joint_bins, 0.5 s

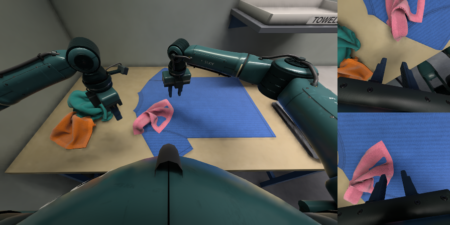R joints 85 13 -88 72 -99 85 -134, 549 -29 924, 10 2 -99, 22 -98 0, 34. L joints 75 50 -68 121 86 -103 19, 386 192 973, 1 0 -100, -76 -65 0, 34. Torso joints 386. Base. Head 0 50. Camera 107 1 1310, 64 0 -77, 0 -100 0

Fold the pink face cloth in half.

128 128 128 128 128 128 128 79 128 128 128 128 128 128 128 78 128 163 152 129 128 128
